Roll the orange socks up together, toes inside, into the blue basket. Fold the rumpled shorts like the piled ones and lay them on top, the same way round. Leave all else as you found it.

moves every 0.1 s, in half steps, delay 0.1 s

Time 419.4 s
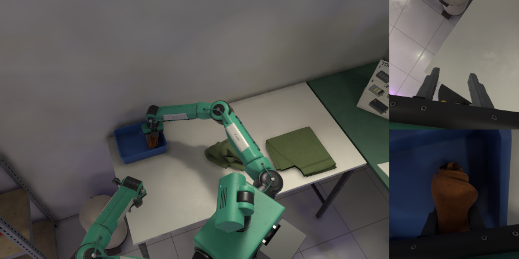C553 R435905534487599495593514535037e528822515 L426869417489599507569502573049e413781329

R503498500500500500503
hold
R502498499500500500497
hold
hold
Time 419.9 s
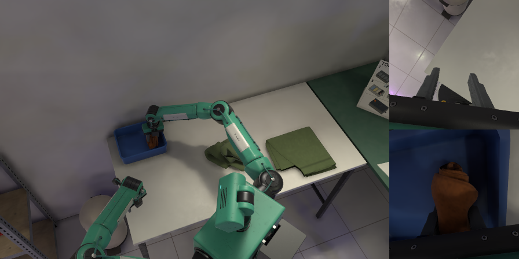C553 R435905534487599495593514535037e528822515 L426869417489599507569502573049e413781329

hold
R502498499501500502524
hold
hold
hold
hold
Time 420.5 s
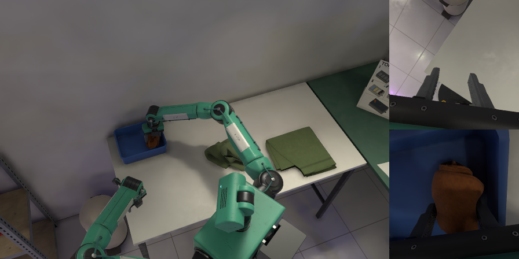C553 R435905534486599495593514535061e529822515 L426869417489599507569502573049e413781329

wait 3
R500488497500500500510
R499480496
R500468497
R504462499
R506458500
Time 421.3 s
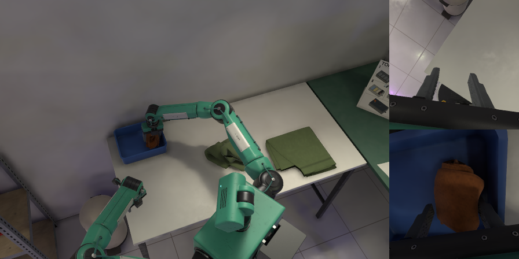C553 R435901534486599495593514535071e530819515 L426869417489599507569502573049e413781329

R506458500
R506458500500500497500e495478491
R507458499502502496500
R507456496503502495500
R508458494504500492500
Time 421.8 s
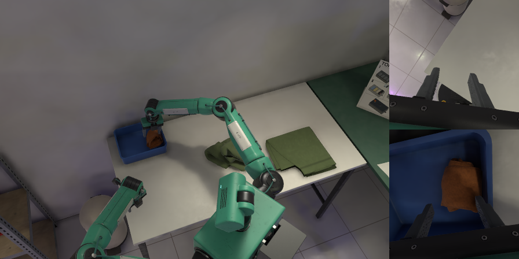C553 R436890534488599496593512534071e530812514 L426869417489599507569502573049e413781329

R508458491504500492500
R508460488502500493500
R508460485502500493500
R509462482502500493500
R507462481504500492500
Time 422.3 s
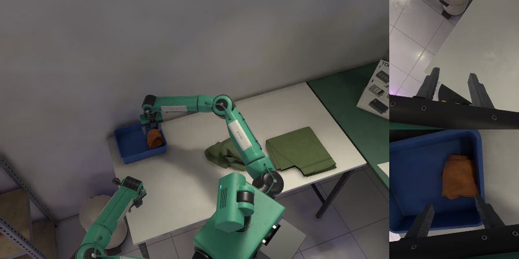C553 R437880532495600498594505534071e530806511 L426869417489599507569502573049e413781329

R507464481504500492500
R507472484502500493500
R507478486
hold
hold
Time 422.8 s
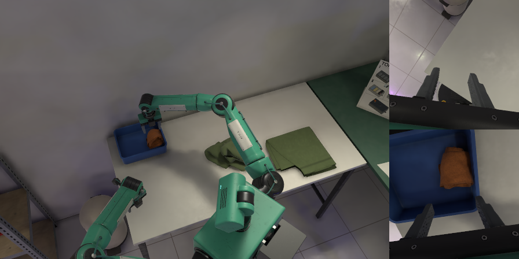C553 R439873528500600500594500534071e529802509 L426869417489599507569502573049e413781329

hold
hold
R503496497500494500528
R505496496502484499500
R505496496500474500500
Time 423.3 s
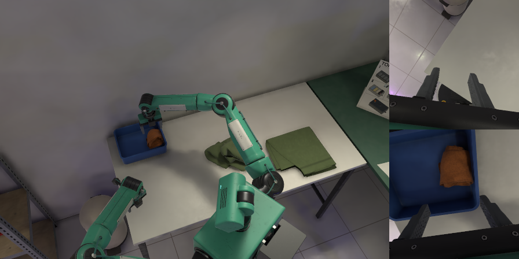C553 R439873527501600500592499539099e529802509 L426869417489599507569502573049e413781329

R505496496500466500500
R506496495500464500500
R506496495500462500500
R506498495500462500500
R506498495500462500500
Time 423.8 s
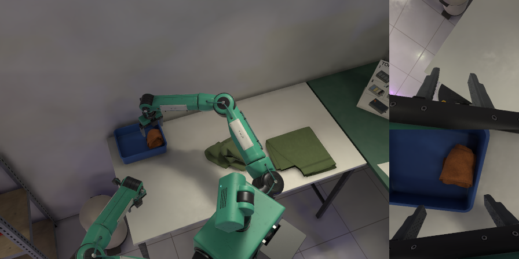C553 R440872527500600500575499567099e531803510 L426869417489599507569502573049e413781329

R506496495500464500500
R506496495500464500500
R506498495500464500500e500502500
R506498495500462500500
R506496495500462500500
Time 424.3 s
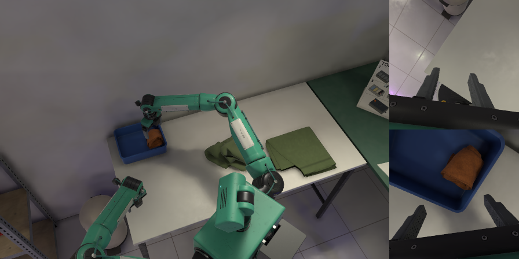C553 R441872526500600500548499588099e532803511 L426869417489599507569502573049e413781329

R506496495500464500500
R506496495500464500500
R506496495500462500500
R505496493500462500500
R505496493500464500500
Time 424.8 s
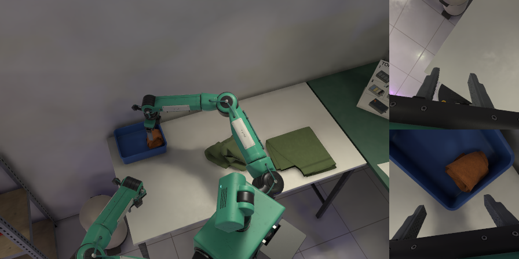C553 R442871524500600500516499599099e534805513 L426869417489599507569502573049e413781329

R506496495500464500500
R506498495500464500500
R506498495500462500500
R508496494500462500500
R508496494500464500500e501502502
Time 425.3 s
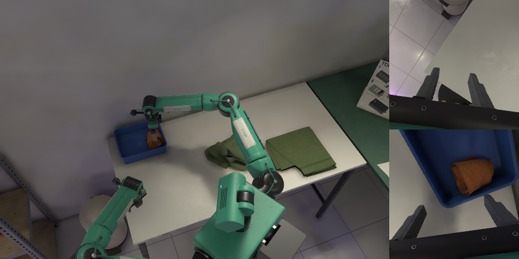C553 R443871523500600501482499598099e535806514 L426869417489599507569502573049e413781329

R506498495500464500500e500502500
R505498493500462500500e498506501
R505496493500462500500e498506501
R506496495500464500500
R506496495500464500500
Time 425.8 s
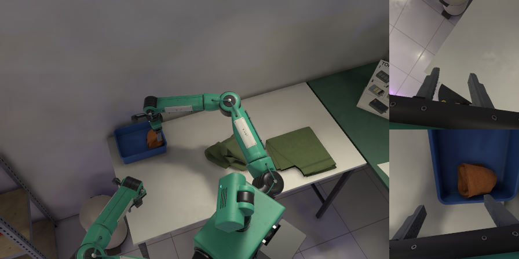C553 R444871522500600501450499587099e537806514 L426869417489599507569502573049e413781329

R508498494500462500500
R508498494500462500500
R506498495500464500500
R505498493500464500500
R506498492500462500500
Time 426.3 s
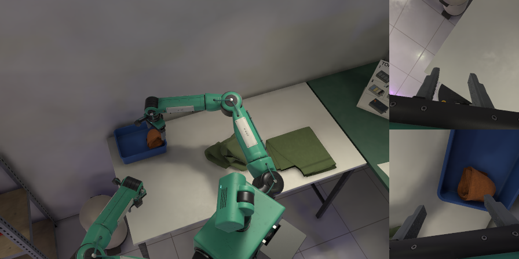C553 R445871521500600500424499565099e538807516 L426869417489599507569502573049e413781329

R508496494500462500500
R506496495500464500500
R506496495500464500500
R505498493500462500500e497502500
R506498492500462500500
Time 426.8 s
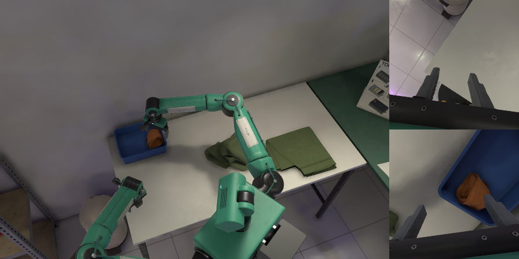C553 R446870520499600500407499536099e540808517 L426869417489599507569502573049e413781329

R506496492500464500500
R506496495500464500500
R506498495500462500500
R508498494500462500500
R506498492500464500500
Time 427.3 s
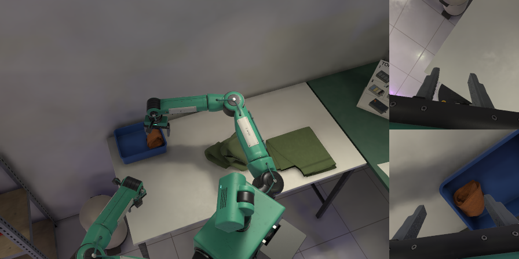C553 R448870518499600500400499502099e541809517 L426869417489599507569502573049e413781329

R506498492499464498500
R506498495499462498500
R506498495500464500500
R506498495500472500500e499498498
R505496496500480500500
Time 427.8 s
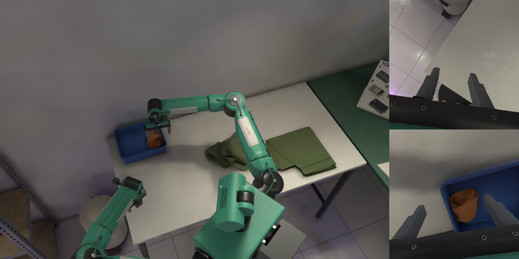C553 R449870517500600499404500471099e542810518 L426869417489599507569502573049e413781329

R502496496500488500500
hold
hold
hold
B500500499
B499498493
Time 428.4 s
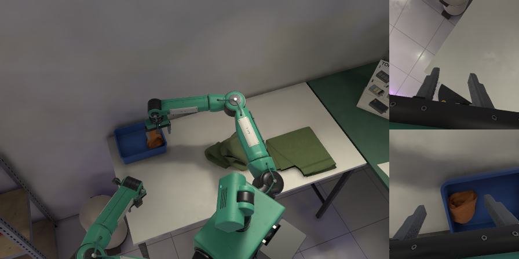C553 R449870517500600499406500466099e542810518 L426869417489599507569502573049e413781329

B497496480
B495493465
B493490451
B491487441
B489486432
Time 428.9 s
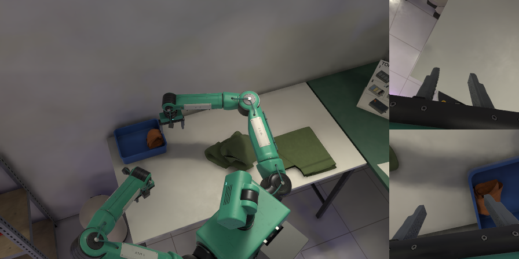C553 R475870530500600499402500479099e568810519 L439869435491599509578502562049e414781349

B488485427
B488484424
B488484424
B489486428
B490487436
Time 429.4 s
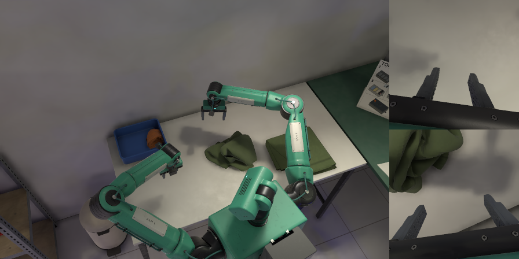C553 R531870546499600499400499506099e617810509 L471869463493599511592502539049e423781387

B492489446
B494491457
B496494471
R497498497502500499500 B498497486
hold
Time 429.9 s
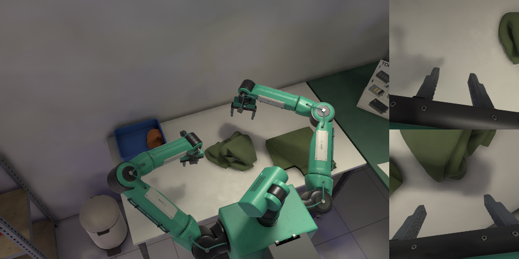C553 R560870547499600500402499520099e640810500 L490869474494599512596502527049e432781405

hold
hold
hold
hold
R517494486500498500492 L506498508500498500495
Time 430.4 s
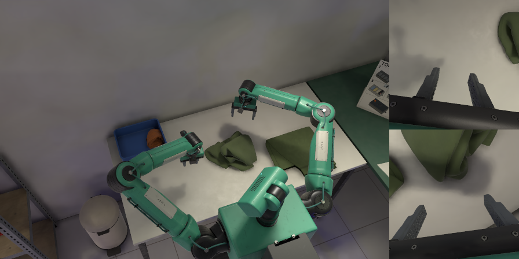C553 R560870547500600500402500520099e640810500 L489869474495599512596502526049e432781405

R534490472 L511500519499494498500
R555484456500496500492 L519500531496490498495
R571482445500494500500 L525498542496488498495
R579480438500492500494 L527500548496488498495
R579480438500492500500e582496464 L527500550496486495500
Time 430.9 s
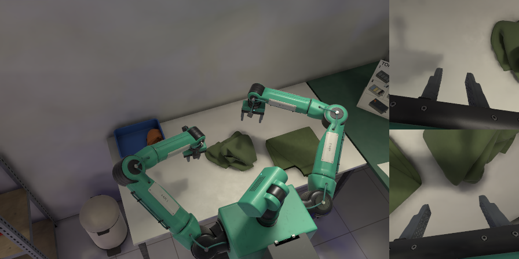C553 R574867536500600500401500515077e658809495 L494869483495600508594502535036e437782414

R576480438500492500500e580498461 L528500552496486495500e537506553
R576480438499492498500e579504460 L528500552497486497500
R578480437499492498500e576508457 L530502554496488498500
R578480437497494500500e575510452 L531502555497488497500
R576480438499494498500 L532502557497486497500
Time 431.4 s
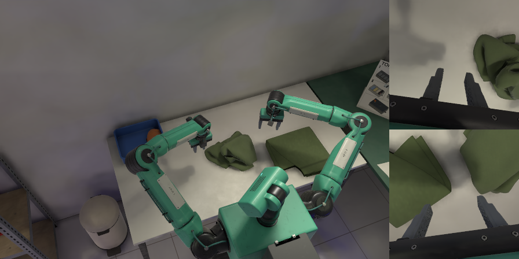C553 R594862520499600500400499508077e679810483 L502870498498600503589501546036e448784427

R576480438499492498500 L532502557497486497500
R578480437500492500500 L532504557496488495500
R578480437500494500500 L532504559496488495500
R575480437499494498500 L532508559493486495500
R575480437499492498500 L533514561492486494500e552540555
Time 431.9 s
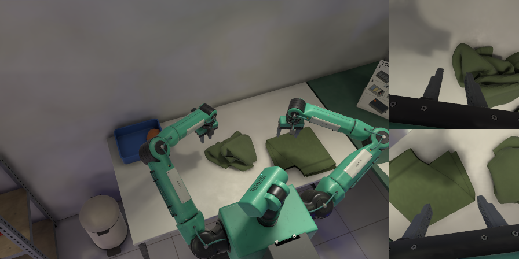C553 R614857504499600501400499502077e698817467 L510872514501600498583500556036e459791441

R576480438499492498500 L535524562491488492500e555548556
R576482438499492498500 L536534561491488492500e556560557
R570482440499492498500 L538546560489486491500e558574556
R559484450499492498500 L538560551490486488500e558578553
R537488469 L535574528491488489500
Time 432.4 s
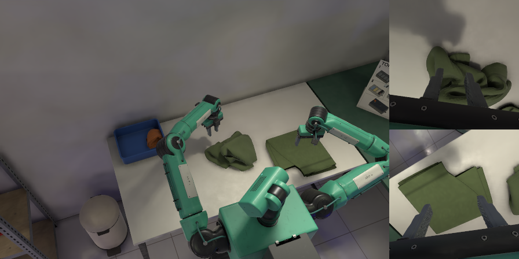C553 R633853489500600501400500495077e711829450 L520882530510599489575500566036e473806455

R514494486 L529582507494492492500
R500496494499498498500 L519572492496496495500
L511554485497498497500
L504526489
hold
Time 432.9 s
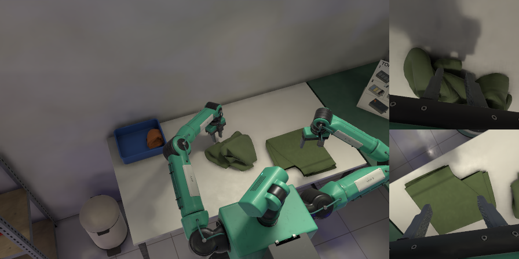C553 R634852488500600500400500494077e711830449 L525899529514598485572500569036e476817459

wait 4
R497498497
L497498497
hold
hold
hold
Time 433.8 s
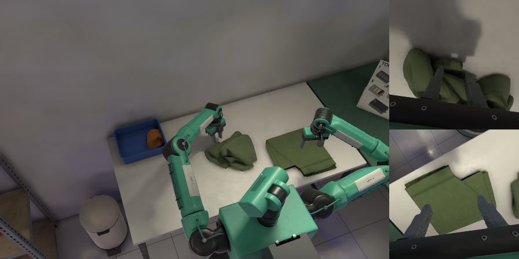C553 R634853488500600500400500494077e711830449 L525898529514598485572500569036e475817458

L497504497504500505496
L495510497508500506500
L495516497509500508500
L493520495509500508500
L498524494508500509500
L499526493506500508500
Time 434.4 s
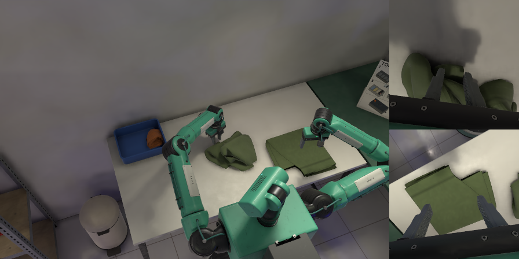C553 R634853488500600500400500494077e711830449 L524903529508599491572500569032e475815458

L504528492
L505528490
R497498497 L504518492
hold
hold
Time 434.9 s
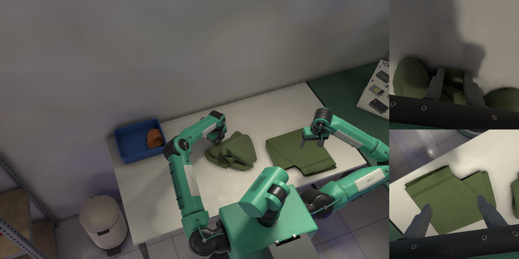C553 R634853488500600500400500494077e711830449 L525909528506600493572501569032e476817459

hold
L499500498
L499502498
L500502497
L500502497
L499502496
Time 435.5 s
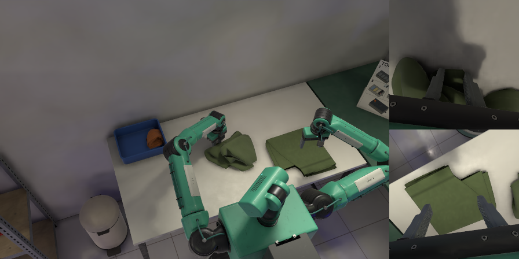C553 R634853488500600500400500494077e711830449 L525909528506600493572501569032e476817459

hold
hold
L499502498
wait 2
L499502496502500499490
L500502497502500499490
L499502498500500500490
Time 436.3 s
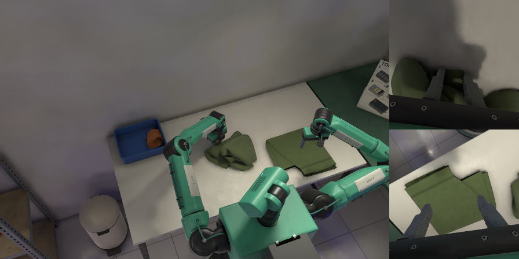C553 R634853488500600500400500494077e711830449 L525909528506600494572500569023e476818459

L499504498500500500490
L499504496500500500493
L499504496500500500493
hold
hold
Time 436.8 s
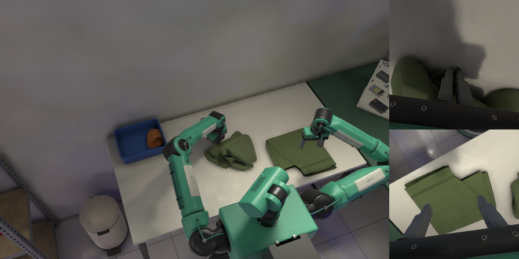C553 R634853488500600500400500494077e711830449 L525909528506600494572500569006e476818459

hold
hold
L497504497
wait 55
L496494501
L492482506
L489464509
L486450512500498500495
L484442506501494502500
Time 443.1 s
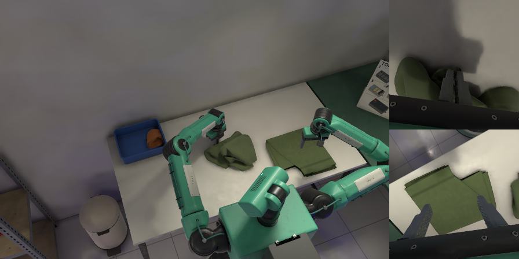C553 R634853488500600500400500494077e711830449 L523903530506600493572500569004e475815458

L484442500503490503500
L486442496503486503500
L485442495503482503500
L485442492503480503500e497458484
L484442490504480505500
